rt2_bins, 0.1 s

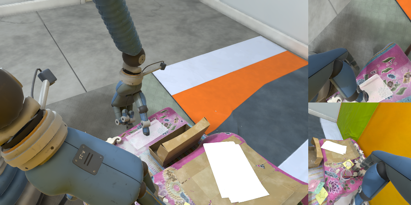R 687 -81 250, 0 0 -100, 100 0 0, 154, tips 26 -17 196, 37 167 198, 7 168 200, -22 168 194. L 616 341 -25, 40 -58 -71, 63 -39 67, 67, tips 25 -9 198, 27 -134 200, 11 -70 116, -18 -65 104. Camera 788 -278 741, -13 72 -69, 97 23 5

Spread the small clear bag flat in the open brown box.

0 128 128 128 128 128 128 0 128 128 128 128 128 128 128 128 128 128 128 128 126 130 129 128 128 128 167 128 126 128 128 129 128 128 128 126 128 128 127
